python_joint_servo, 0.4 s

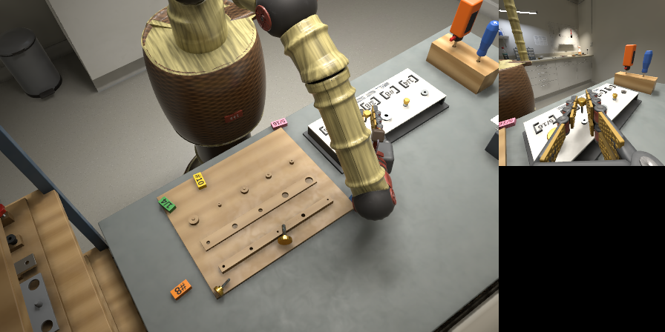R joints -8 59 17 65 44 108 25, 513 252 112, -81 56 -17, 57 82 1, 18. Torso joints 260. Base. Camera 1026 -256 891, -55 19 -81, 45 89 -9
arm.servo_j([-0.133, 1.038, 0.302, 1.140, 0.775, 1.882, 0.437])
arm.gripper.move(0.018)
torso.move(0.260)
base.move(0.000, 0.000, 0.000)

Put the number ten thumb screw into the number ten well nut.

arm.servo_j([-0.140, 1.077, 0.299, 1.110, 0.796, 1.892, 0.446])
arm.gripper.move(0.000)
